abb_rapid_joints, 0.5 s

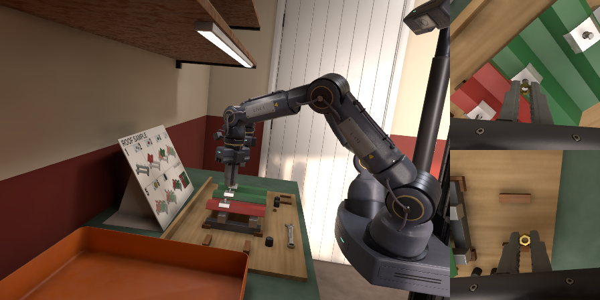R joints 19 37 31 79 -39 75 -166, 541 -257 135, 0 0 -100, 10 -99 0, 12. L joints -28 52 -4 65 -16 72 166, 555 2 125, 0 0 -100, -71 -71 0, 12. Torso joints 510. Base. Camera 428 1059 439, 14 -97 -19, -98 -16 9
T_ROB_R: MoveAbsJ [19.2,37.2,30.7,78.6,-39.5,74.7,-166.4], vmax, fine, tool0;
T_ROB_R: g_MoveTo 12.1;
T_ROB_L: MoveAbsJ [-27.6,52.3,-4.0,65.3,-15.9,71.5,166.1], vmax, fine, tool0;
T_ROB_L: g_MoveTo 12.0;
Set_torso [509.5];
Set_base [0.0,0.0,0.0];

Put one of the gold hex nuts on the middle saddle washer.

T_ROB_R: MoveAbsJ [19.3,37.3,30.7,78.3,-39.5,74.8,-166.8], vmax, fine, tool0;
T_ROB_R: g_MoveTo 0.0;
T_ROB_L: MoveAbsJ [-27.8,52.3,-4.3,65.9,-15.8,71.0,167.1], vmax, fine, tool0;
T_ROB_L: g_MoveTo 0.0;
Set_base [0.0,-0.1,0.0];
